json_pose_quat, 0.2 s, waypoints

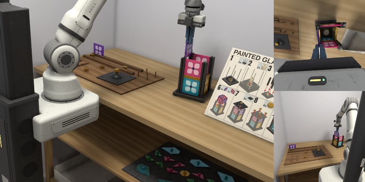R 602 -204 250, 0 0 -100, 23 -97 0, 3. Base. Camera -669 -1005 626, 70 60 -39, 67 -74 6
{"arm": {"position": [0.602, -0.204, 0.250], "rotation": [0.002, -0.993, -0.115, -0.002], "gripper": 0.003}, "base": [0.000, 0.000, 0.000]}

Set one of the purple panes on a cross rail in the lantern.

{"arm": {"position": [0.601, -0.203, 0.225], "gripper": 0.000}}
